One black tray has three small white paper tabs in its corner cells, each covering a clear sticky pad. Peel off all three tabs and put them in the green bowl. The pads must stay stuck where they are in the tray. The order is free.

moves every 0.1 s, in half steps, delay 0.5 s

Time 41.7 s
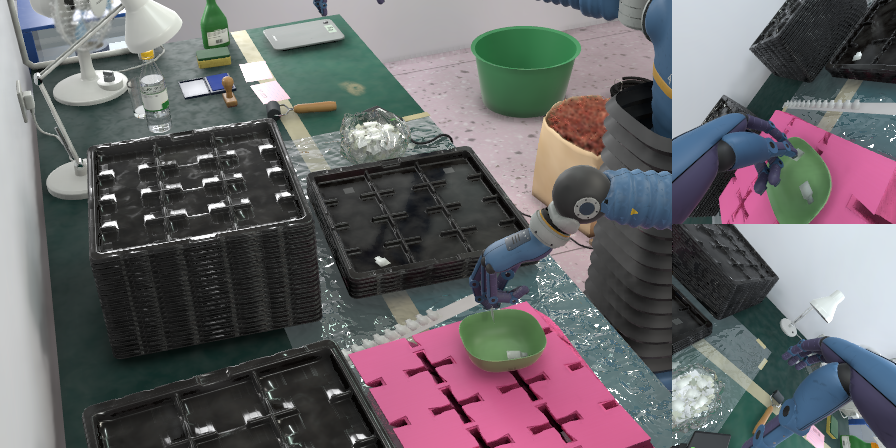C534 R493708770500600500404500471116t515473639i523611642m506611642r489612637e564719871 L553755543501600500600499501000t524440641i522428642m505476601r492479590e698715547

L502496504
hold
hold
hold
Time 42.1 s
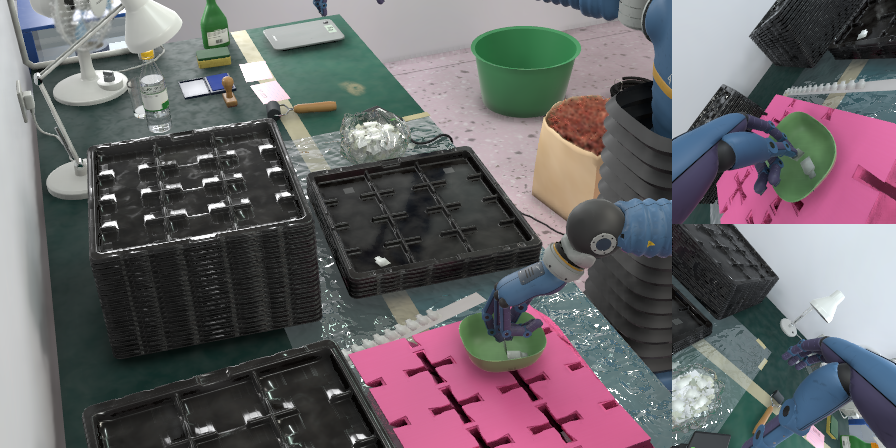C534 R493708770500600500404500471116t515473639i523611642m506611642r489612637e564719871 L555763537500600500600500501000t524440641i522428642m505476601r492479590e700717547

L500496504
L499494507
hold
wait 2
Lt497520503i501499500
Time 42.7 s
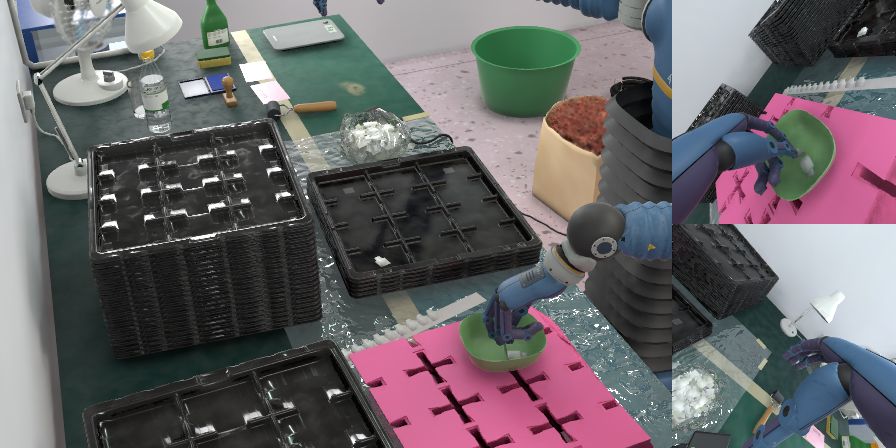C534 R493708770500600500404500471116t515473639i523611642m506611642r489612637e564719871 L555763537500600500600500501000t524440641i522428642m505476601r492479590e701717547

Lt495535504i502499500
Lt495537503i503498500
Lt498516501i501499500
Lt500499500i499500500
Lt501492499
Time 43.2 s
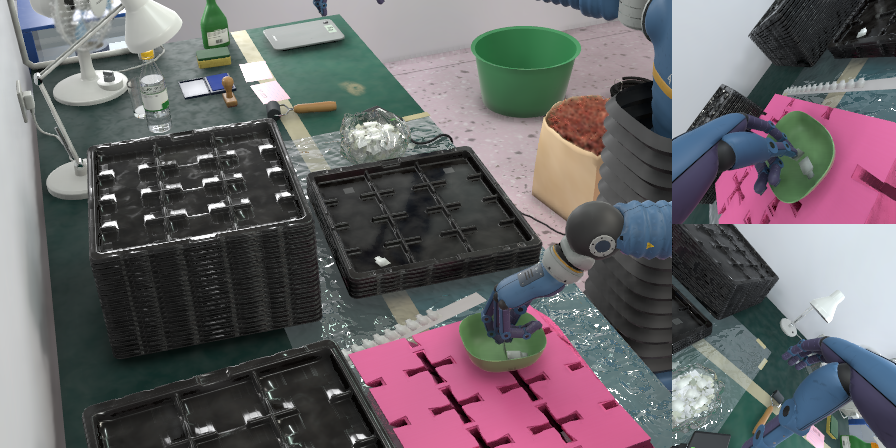C534 R493708770500600500404500471116t515473639i523611642m506611642r489612637e564719871 L555763538500600500600500501000t524440641i522428642m505476601r492479590e700717547

Lt501493499
hold
hold
hold
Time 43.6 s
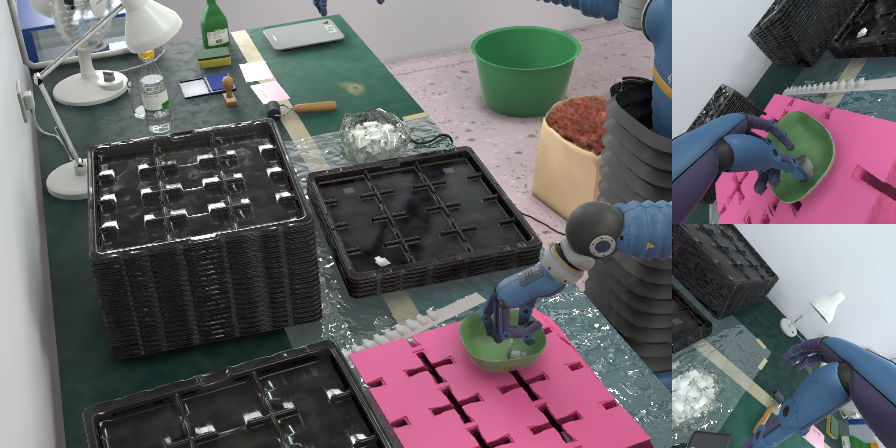C534 R493708770500600500404500471116t515473639i523611642m506611642r489612637e564719871 L555763538500600500600500501008t519475645i524427642m505476601r492479590e700717547

Lt500501500
hold
hold
hold
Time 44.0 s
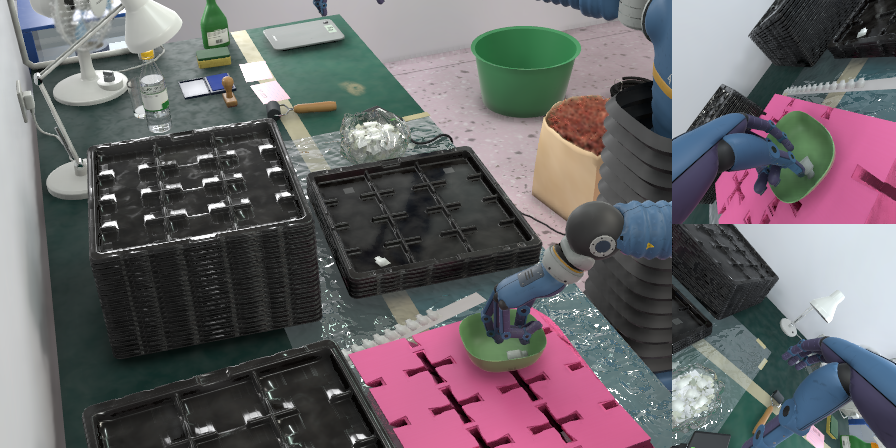C534 R493708770500600500404500471116t515473639i523611642m506611642r489612637e564719871 L555763538500600500600500501000t520466644i523427642m505476601r492479590e700717547

hold
L499478507
L494458516
L483442531500504500500
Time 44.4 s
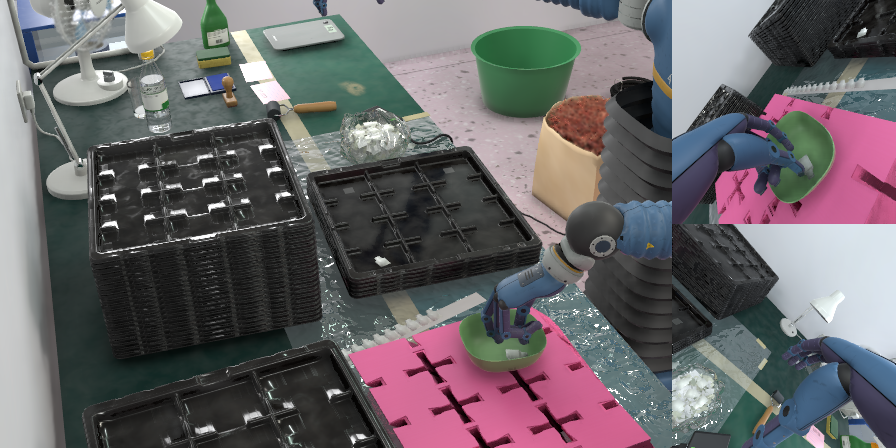C534 R493708770500600500404500471116t515473639i523611642m506611642r489612637e564719871 L555763538500600500600500501000t520466644i523427642m505476601r492479590e700717547

L473438547500510500500
L462446567499518498500e448476506
L451458583499526498500
L445470588499532498500
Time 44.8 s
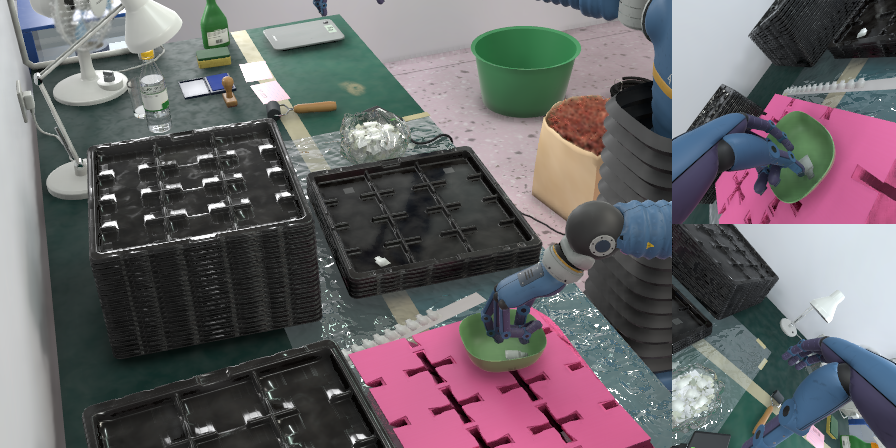C534 R493708770500600500404500471116t515473639i523611642m506611642r489612637e564719871 L555761538500600500600500501000t520466644i523427642m505476601r492479590e699716547

L444482586498534496500
L447490583498536496500e418492517
L448494580499536498500e423494519
L451500576499536498500e424500521
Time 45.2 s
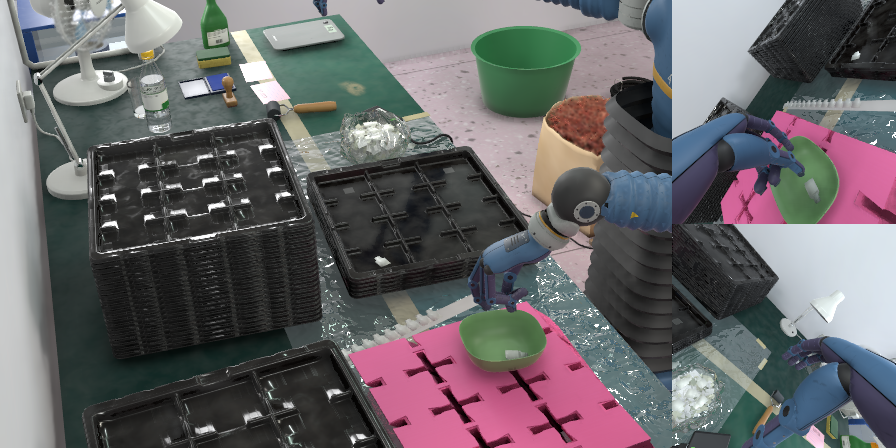C534 R493708770500600500404500471116t515473639i523611642m506611642r489612637e564719871 L548750549501600500600499492000t520466644i523427642m505476601r492479590e690712548

L451502576499536498500e421498524
L449506577498536496500
L447508578498536496500
L446518581499536498500
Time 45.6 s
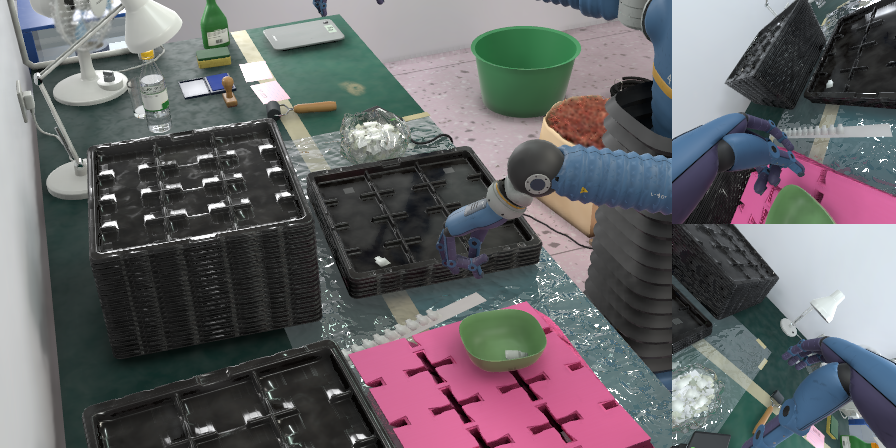C534 R493708770500600500404500470116t515473639i523611642m506611642r489612637e564719871 L536747567503600498594497467000t520466644i523427642m505476601r492479590e675710551

L443520584499534498500e409510540
L445524588499530498500e412510543
L447530587499526498500e411516546
L452540580499520498500e425520544
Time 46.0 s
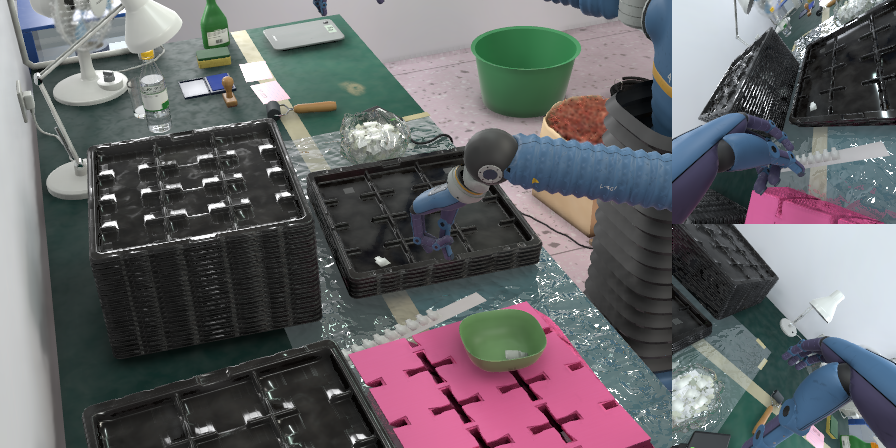C534 R493708770500600500404500471116t515473639i523611642m506611642r489612637e565719871 L525749583504600496582494443000t520466644i523427642m505476601r492479590e659710557

L458548573498512501500e436522539
L469546558
L480552544
L488540527
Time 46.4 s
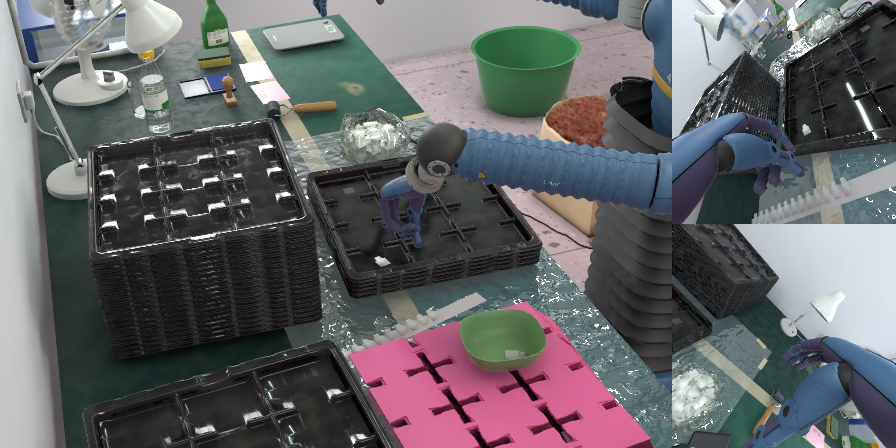C534 R493708770500600500404500471116t515473639i523611642m506611642r489612637e564719871 L513754600505600494566492426000t520466644i523427642m505476601r492479590e641712565

L492524517
L498510505
hold
hold
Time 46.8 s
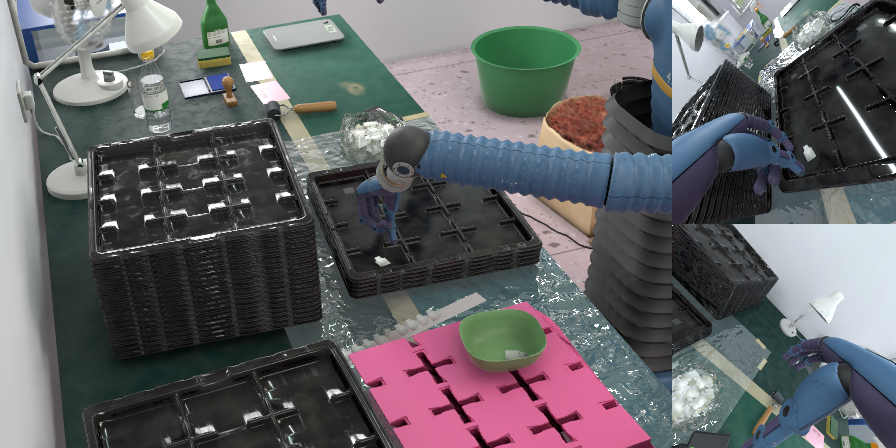C534 R493708770500600500404500470116t515473639i523611642m506611642r489612637e564719871 L504765614505600493560491421000t520466644i523427642m505476601r492479590e632716571

hold
L503498501
hold
hold
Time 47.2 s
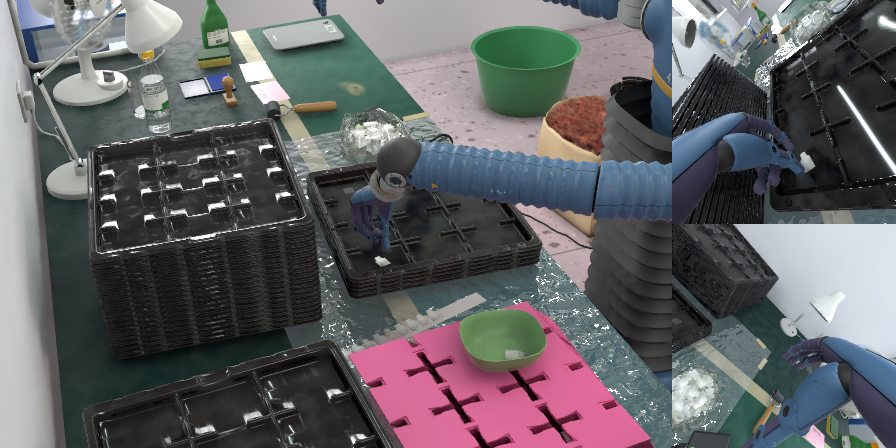C534 R493708770500600500404500471116t515473639i523611642m506611642r489612637e564719871 L502770618505600493560492421000t520466644i523427642m505476601r492479590e631718572

hold
hold
L504496498
L505496496
hold
L503498497
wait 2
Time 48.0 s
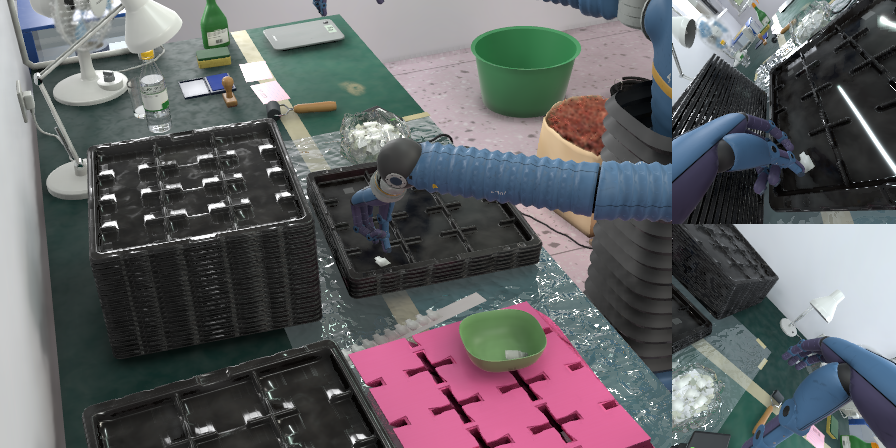C534 R493708770500600500404500471116t515473639i523611642m506611642r489612637e564719871 L503770618504600493561492421000t520466644i523427642m505476601r492479590e631718572

L502512499
L502528499e492514506
L501534502e490516507
L499524503e488514507
